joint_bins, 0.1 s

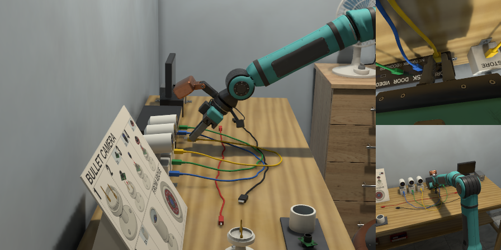R joints -24 9 109 -4 23 6, 785 315 45, 59 23 -77, -37 93 0, 14. Base. Camera 117 1820 617, 40 -86 -31, -91 -42 1

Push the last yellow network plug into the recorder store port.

128 130 126 128 129 128 0 128 128 128
